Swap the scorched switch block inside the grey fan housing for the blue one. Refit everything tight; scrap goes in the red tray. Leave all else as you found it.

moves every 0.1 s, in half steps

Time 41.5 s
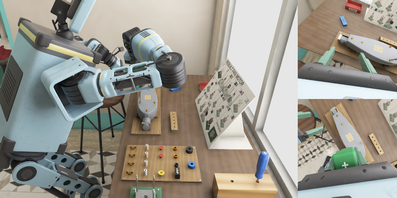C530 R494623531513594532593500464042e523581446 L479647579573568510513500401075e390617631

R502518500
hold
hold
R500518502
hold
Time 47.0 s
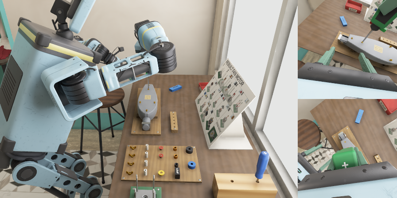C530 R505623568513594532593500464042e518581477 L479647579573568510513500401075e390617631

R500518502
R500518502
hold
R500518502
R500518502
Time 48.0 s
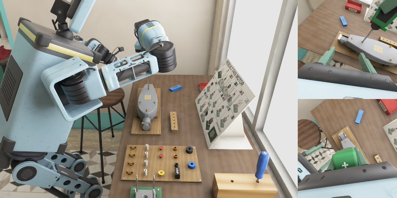C530 R505622568513594532593500464042e517581477 L479647579573568510513500401075e390617631

R500518502
R500518502
hold
hold
hold
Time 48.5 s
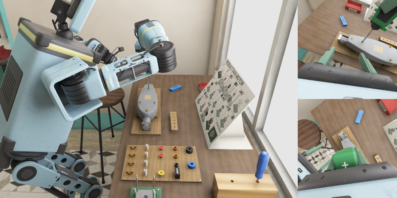C530 R505622568513594532593500464042e517581477 L479647579573568510513500401075e390617631

hold
hold
hold
hold
R500506500
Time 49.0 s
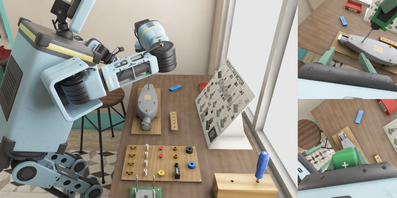C530 R505622568513594532593500464042e517581477 L479647579573568510513500401075e390617631

R502494500
R502482502
R501470504
R499470518
R500476538
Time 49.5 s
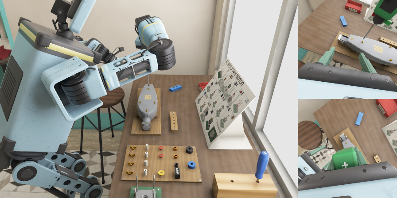C530 R505617571512594532593500464042e516579478 L480647579573568510513500401075e390617631

R501492553
R503506552
R503512540
R500508526
R500504512
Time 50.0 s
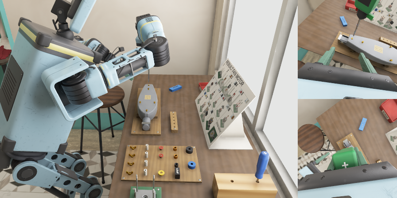C530 R505618582512594532593500464042e512579489 L480647579573568510513500401075e390617631

hold
hold
hold
R500508498
R500518498500502500500
R500520498
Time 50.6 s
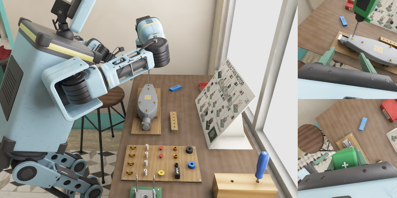C530 R505621582513594532593500463042e512580489 L480647579573568510513500401075e390617631

R500518498
R500518500
R500518500
R500518500
hold
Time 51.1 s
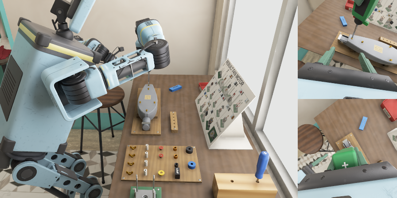C530 R505623581513594532593500463042e512582489 L479647579573568510513500401075e390617631

hold
hold
hold
hold
R500516502
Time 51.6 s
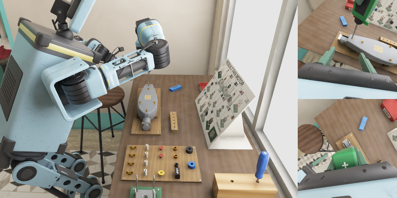C530 R505623581513594532593500463042e512582489 L479647579573568510513500401075e390617631

hold
hold
R500516500
hold
R502516502
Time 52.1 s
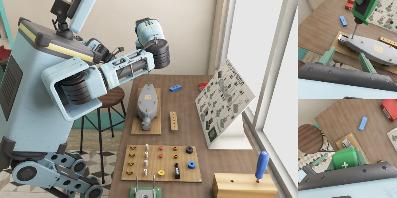C530 R505622581513594532593500463042e512582489 L479647579573568510513500401075e390617631

hold
R500516502
hold
hold
hold
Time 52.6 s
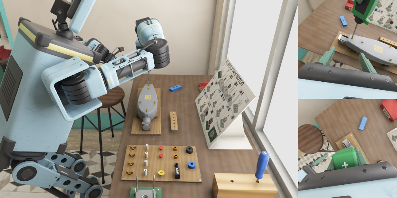C530 R505622581513594532593500463042e512581489 L479647579573568510513500401075e390617631

R502516502
hold
hold
hold
R500518502
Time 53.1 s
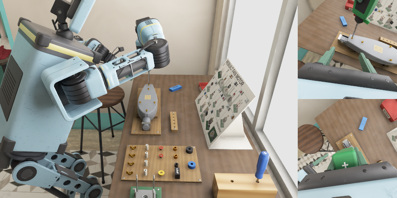C530 R505622581513594532593500463042e512581489 L479647579573568510513500401075e390617631

hold
hold
hold
hold
hold
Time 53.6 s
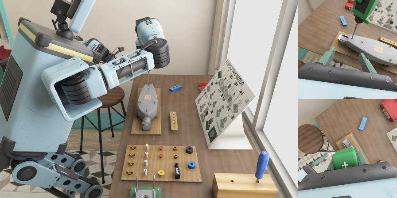C530 R505622581513594532593500463042e512581489 L479647579573568510513500401075e390617631

hold
hold
R500504500
R502492500
R502480502
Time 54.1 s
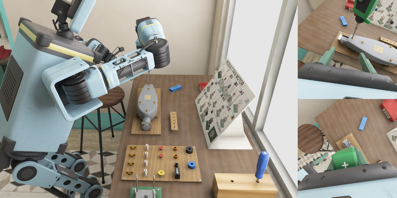C530 R506621582512594532593500463042e512581489 L480647579572568510513500401075e390617631

R500470500
R499476494500510500500
R504482489500520500500
R512486476500528500500
R518486461500534498500
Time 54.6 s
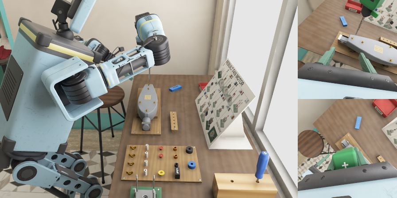C530 R507616578517594529586500449042e512578488 L480647579573568510513500401075e390617631

R521488446500538498500
R524488437500540500500e515478453
R527490429500540500500
R528492424500538500500
R529494420500538500500
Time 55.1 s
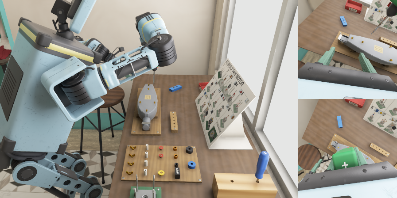C530 R514614560527594522562501422042e516573475 L480647579573568510513500401075e390617631

R531496416498538500500
R532496414498538500500
R534496411500538500500
R533496407500538500500
R533498405498540500500e504494428
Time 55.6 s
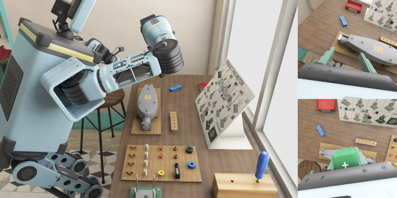C530 R524613536533594511530501405042e520573457 L480647579573568510513500401075e390617631

R533498405498540500500
R533498405500538500500
R534500401500538500500
R534500401500538500500
R534500401498538500500
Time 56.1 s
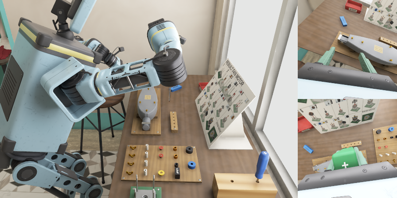C530 R533613509534594499494501400042e520575436 L480647579573568510513500401075e390617631

R534500399498538500500e486508427
R534500399498538500500
R536500399500538500500
R536502399500538500500
R534502399500538498500
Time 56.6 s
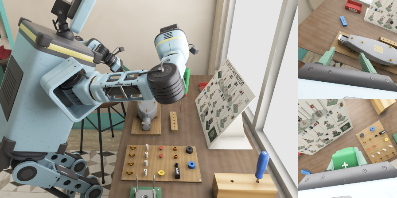C530 R543614482531594487460501408042e516579417 L480647579573568510513500401075e390617631

R534500399498540498500
R532500399498540500500e472514444
R532502399500538500500
R534502399500538500500
R534502399500538500500
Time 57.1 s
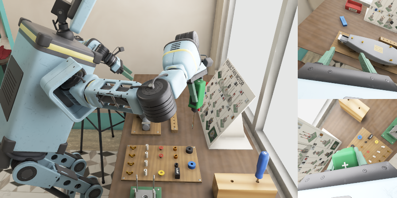C530 R553615454524594477430501429042e508585401 L480647579573568510513500401075e390617631

R532502401500538498500
R532504401498538498500
R532504401498538500500
R533502403500538500500
R533502403500538500500
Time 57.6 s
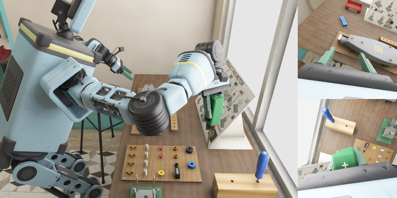C530 R562617428514594470409501458042e503590393 L480647579573568510513500401075e390617631

R533502403500538498500
R531502408498538498500e491496493
R530504410498538500500
R530502414500538498500
R526504427500532498500
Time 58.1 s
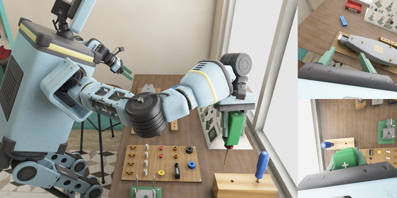C530 R570619403503594467400500493042e501590391 L480647579573568510513500401075e390617631

R521500442500524498500
R516498461498516500500
R510498476498510500500
hold
R502498498500502498500
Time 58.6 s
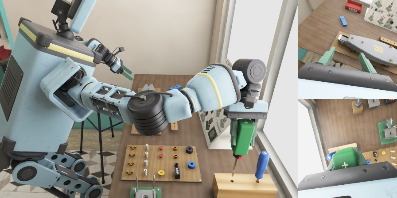C530 R573619395499594466400500504042e502589393 L480647579572568510513500401075e390617631

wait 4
R500496502
hold
hold
R500498502
hold
hold
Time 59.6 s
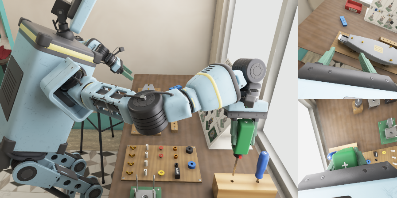C530 R573619395499594466400501505042e502589393 L480647579573568510513500401075e390617631

R500512502
R503526504
R503532504
R500534502
R500546500
